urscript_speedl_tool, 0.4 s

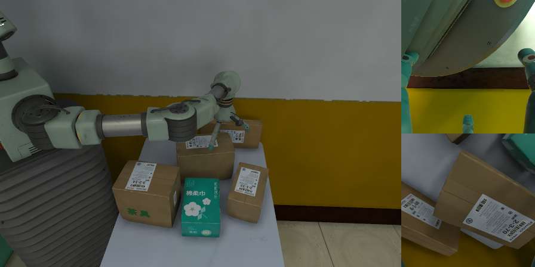R 86 670 852, -4 100 5, -99 -3 -10, 142, tips 0 -109 127, 95 55 129, -96 55 129. L -724 1233 918, 9 99 8, -91 11 -41, 142, tips 0 82 147, 71 -41 147, -71 -41 147. Camera 1598, 0 62 79, 100 -1 0

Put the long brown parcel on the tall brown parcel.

speedl(in_tool([0.007, 0.006, 0.102, -0.01, 0.02, -0.05]), a=5) # right
rq_move(0) # right
set_thumb([0.000, 0.000, 0.000]) # right
set_index([0.000, 0.000, 0.000]) # right
set_middle([0.000, 0.000, 0.000]) # right
speedl(in_tool([0.000, 0.000, 0.000, 0.00, 0.00, 0.00]), a=5) # left
rq_move(0) # left
set_thumb([0.000, 0.000, 0.000]) # left
set_index([0.000, 0.000, 0.000]) # left
set_middle([0.000, 0.000, 0.000]) # left
